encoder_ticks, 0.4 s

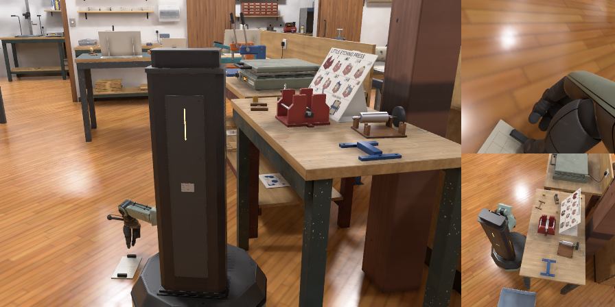R joints -56 25 59 -18 -71 57, 443 473 91, -26 -1 -97, 97 6 -26, 24, tips 19 35 149, 30 78 150, 8 77 149, -14 48 80. Torso joints 54. Base. Camera -1507 -285 1300, 94 9 -32, 10 -100 0
1413,2336,2715,1839,1244,2693,24,19,35,149,30,78,150,8,77,149,-14,48,80,54,0,0,2048

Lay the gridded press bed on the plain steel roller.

1413,2334,2724,1841,1237,2691,24,20,35,149,31,77,150,8,78,150,-14,49,79,45,0,0,2048
